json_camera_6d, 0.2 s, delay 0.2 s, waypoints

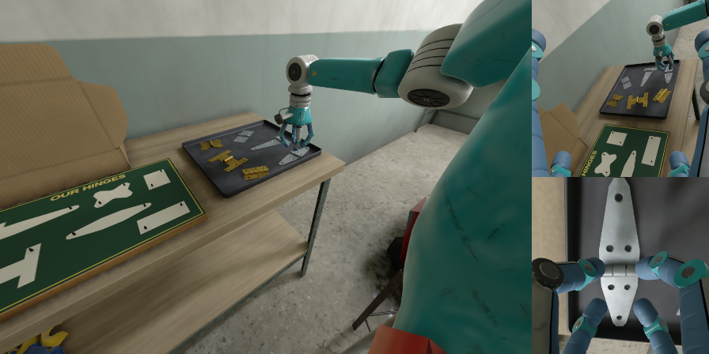R 95 -109 636, -1 79 62, 0 -62 79, 35, tips 0 -24 123, 24 0 123, 0 24 123, -24 0 123. L -278 -115 -15, 42 -42 81, 87 -8 -49, 126, tips 0 73 123, 73 0 123, 0 -73 123, -73 0 123. Base. Head -47 38. Camera 361, 0 -79 -62
{"right": {"position": [0.095, -0.109, 0.636], "rotation": [-1.000, -0.010, -0.003, 0.004, -0.616, 0.788], "gripper": 0.035, "thumb": [0.000, -0.024, 0.123], "index": [0.024, 0.000, 0.123], "middle": [0.000, 0.024, 0.123], "ring": [-0.024, 0.000, 0.123]}, "left": {"position": [-0.278, -0.115, -0.015], "rotation": [-0.268, -0.905, -0.331, 0.868, -0.078, -0.491], "gripper": 0.126, "thumb": [0.000, 0.073, 0.123], "index": [0.073, 0.000, 0.123], "middle": [0.000, -0.073, 0.123], "ring": [-0.073, 0.000, 0.123]}, "base": [0.000, 0.000, 0.000], "head": [-0.818, 0.666]}

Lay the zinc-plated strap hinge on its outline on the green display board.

{"right": {"position": [0.100, -0.094, 0.649], "rotation": [-1.000, -0.014, -0.005, 0.005, -0.626, 0.780], "gripper": 0.036, "thumb": [0.000, -0.025, 0.123], "index": [0.025, 0.000, 0.123], "middle": [0.000, 0.025, 0.123], "ring": [-0.025, 0.000, 0.123]}, "left": {"position": [-0.278, -0.114, -0.014], "rotation": [-0.267, -0.905, -0.331, 0.868, -0.077, -0.490], "gripper": 0.126, "thumb": [0.000, 0.073, 0.123], "index": [0.073, 0.000, 0.123], "middle": [0.000, -0.073, 0.123], "ring": [-0.073, 0.000, 0.123]}, "base": [0.000, 0.000, 0.000], "head": [-0.818, 0.666]}
